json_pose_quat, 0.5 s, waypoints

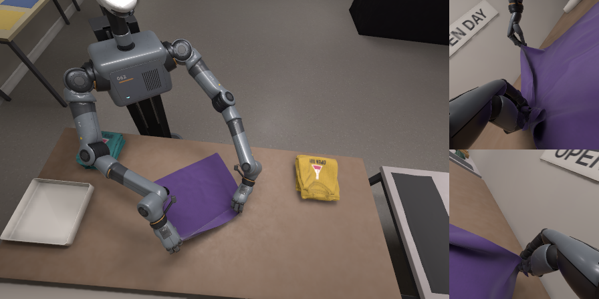R 768 -144 116, 23 2 -97, 97 8 23, 0, tips 16 43 124, 24 53 126, 6 50 126, -13 48 121. L 742 177 23, 33 -18 -93, -44 84 -32, 0, tips 16 -45 120, 25 -58 124, 6 -58 123, -13 -54 121. Base. Camera 908 -82 1085, -39 30 -87, 50 86 7
{"right": {"position": [0.768, -0.144, 0.116], "rotation": [0.080, 0.672, 0.731, 0.084], "gripper": 0.000, "thumb": [0.016, 0.043, 0.124], "index": [0.024, 0.053, 0.126], "middle": [0.006, 0.050, 0.126], "ring": [-0.013, 0.048, 0.121]}, "left": {"position": [0.742, 0.177, 0.023], "rotation": [0.136, -0.253, 0.949, -0.132], "gripper": 0.000, "thumb": [0.016, -0.045, 0.120], "index": [0.025, -0.058, 0.124], "middle": [0.006, -0.058, 0.123], "ring": [-0.013, -0.054, 0.121]}, "base": [0.000, 0.000, 0.000]}

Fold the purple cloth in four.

{"right": {"thumb": [0.021, 0.074, 0.109], "index": [0.022, 0.034, 0.117], "middle": [0.006, 0.039, 0.120]}, "left": {"position": [0.748, 0.179, 0.023], "rotation": [0.139, -0.273, 0.942, -0.140], "thumb": [0.018, -0.054, 0.117], "index": [0.024, -0.048, 0.121], "middle": [0.006, -0.054, 0.123], "ring": [-0.013, -0.055, 0.121]}}
